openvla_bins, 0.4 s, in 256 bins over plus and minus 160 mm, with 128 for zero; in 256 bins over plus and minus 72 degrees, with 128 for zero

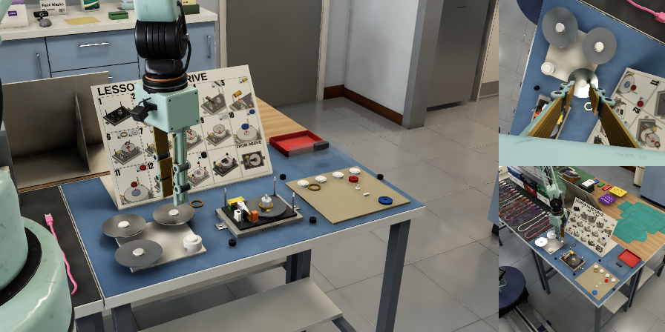R -167 53 1212, 1 90 44, -67 -33 67, 38. Base. Camera 665, 0 -90 -44

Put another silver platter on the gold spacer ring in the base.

126 133 129 128 128 128 56 128 128 128
